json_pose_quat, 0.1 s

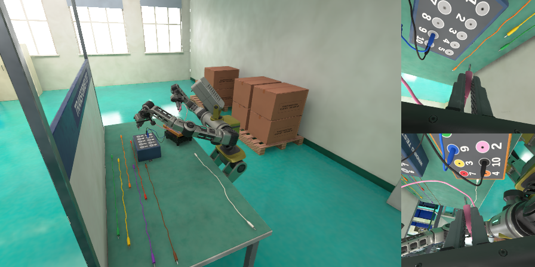R 237 -293 278, 9 75 -65, -92 -18 -34, 10. L 592 -125 261, 28 -53 -80, 92 37 8, 10. Base. Camera 734 1214 858, -37 -81 -46, -91 41 2
{"right": {"position": [0.237, -0.293, 0.278], "rotation": [0.368, -0.744, 0.522, 0.195], "gripper": 0.010}, "left": {"position": [0.592, -0.125, 0.261], "rotation": [0.283, 0.541, 0.778, -0.146], "gripper": 0.010}, "base": [0.000, 0.000, 0.000]}

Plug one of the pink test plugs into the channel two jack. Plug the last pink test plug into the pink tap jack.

{"right": {"position": [0.237, -0.293, 0.261], "rotation": [0.312, -0.752, 0.529, 0.238], "gripper": 0.000}, "left": {"position": [0.594, -0.127, 0.238], "rotation": [0.265, 0.546, 0.779, -0.155], "gripper": 0.000}}
